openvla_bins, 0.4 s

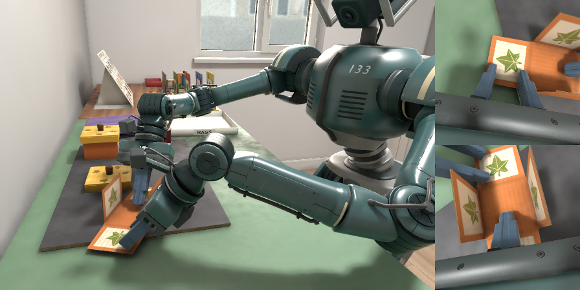R -163 113 648, -11 96 -28, -99 -8 12, 0. L -148 154 547, -67 66 34, 15 -34 93, 35. Base. Camera 1160, 3 -94 -34

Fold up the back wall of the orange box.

131 81 122 136 128 128 0 128 128 128 128 128 128 82 128 128 128
